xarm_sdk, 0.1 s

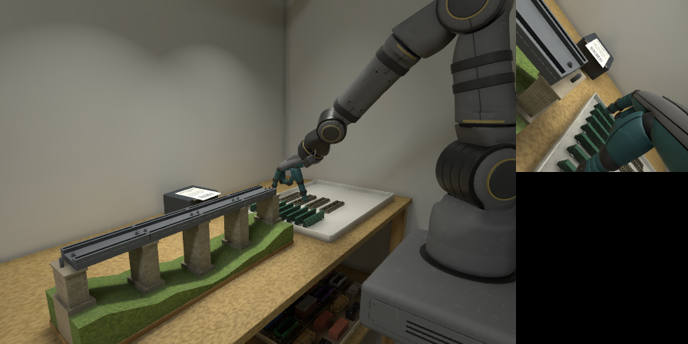R 460 -24 943, 8 -12 -99, 100 1 8, 61, tips 13 -10 103, 13 89 104, 5 37 63. Base. Camera 6 622 1181, 64 -74 -23, -76 -65 -1
arm.set_servo_cartesian([460.4, -23.6, 943.4, 175.5, 6.6, 89.8])
arm.set_gripper_position(641)
arm.move_thumb(12.6, -10.4, 103.3)
arm.move_index(12.5, 89.4, 103.5)
arm.move_middle(4.7, 36.7, 63.0)
base.move(0.0, 0.0, 0.0)

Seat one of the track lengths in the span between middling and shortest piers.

arm.set_servo_cartesian([459.8, -31.1, 944.3, 175.5, 6.6, 89.8])
arm.set_gripper_position(486)
arm.move_thumb(12.6, -1.4, 103.3)
arm.move_index(12.5, 73.4, 95.5)
arm.move_middle(4.7, 36.6, 62.9)
base.move(-0.2, 0.1, 0.0)
